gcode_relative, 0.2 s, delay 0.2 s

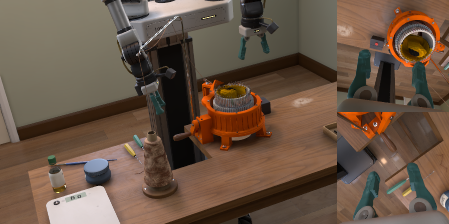R 439 -230 137, 18 23 -96, 92 -39 8, 48. L 509 79 268, 0 0 -100, 0 -100 0, 72. Camera 1812 -617 835, -85 26 -45, 34 93 -12

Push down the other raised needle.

T1 G91 G1 X6.9 Y7.9 Z-28.0 A0.8 B-1.6 C6.5 S48.0
